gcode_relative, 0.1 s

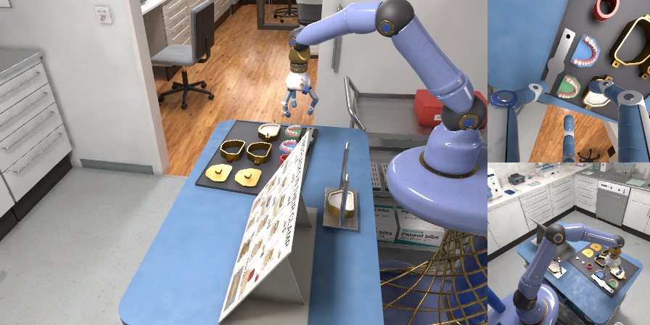R 536 -188 134, -1 -1 -100, 99 -17 -1, 72, tips 0 -44 146, 38 21 146, -38 22 146. Base. Camera 438 1064 779, 19 -80 -57, -98 -21 -4

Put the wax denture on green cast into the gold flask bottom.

G91 G1 X5.2 Y-10.5 Z-14.4 A0.1 B-0.1 C0.8 S72.3
